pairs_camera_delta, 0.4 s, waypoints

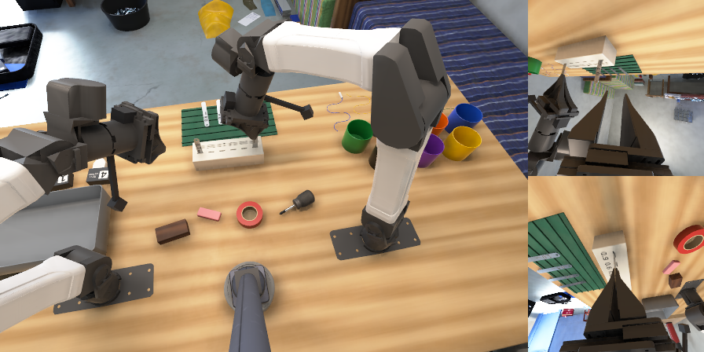R -24 -98 680, -31 53 79, 14 85 -51, 0. L -233 -61 605, 33 -29 90, -90 -38 21, 27. Camera 1429, 0 -51 -86

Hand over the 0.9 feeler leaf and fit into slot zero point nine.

R: position x=+0 y=+8 z=+12 rotation rx=+0.2 ry=-0.2 rz=+0.1 | L: position x=+0 y=+0 z=+0
